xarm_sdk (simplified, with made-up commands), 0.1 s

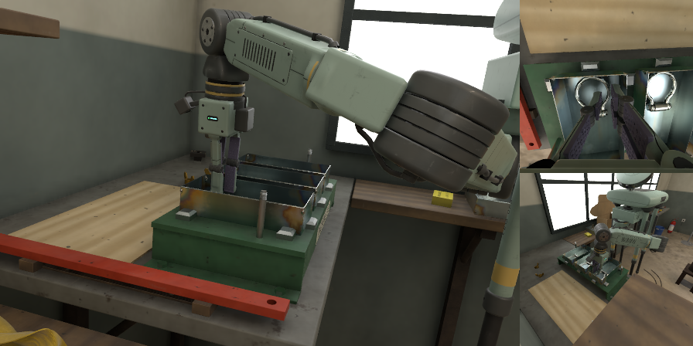R 645 121 106, 2 -10 -99, -4 -99 10, 15. Base. Camera 405 762 289, 25 -94 -23, -96 -28 9
arm.set_servo_cartesian([645.2, 121.1, 106.4, 174.1, -1.1, -2.2])
arm.set_gripper_position(105)
base.move(0.0, 0.0, 0.0)

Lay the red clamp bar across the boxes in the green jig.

arm.set_servo_cartesian([647.9, 136.1, 153.4, 174.8, -2.4, -2.3])
arm.set_gripper_position(367)
base.move(-0.1, 0.0, 0.0)
